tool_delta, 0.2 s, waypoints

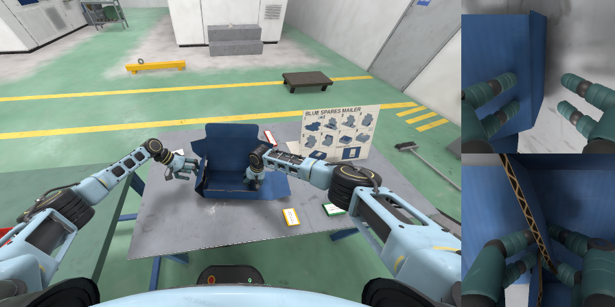R 112 688 384, -1 100 -1, -100 -1 2, 0, tips 18 3 126, 19 16 128, -19 6 125, -19 -7 125. L -174 619 396, 62 79 -2, -79 62 3, 45, tips 19 31 120, 19 -30 121, -19 -30 121, -19 31 121. Base. Head 0 50. Camera 706, 0 76 64, 100 0 0

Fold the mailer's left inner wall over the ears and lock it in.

R498501511501499501500t500518487i500476490m500485491r500516491 L499469528505500500455t500478487i500533477m500532477r500466476 B499500500
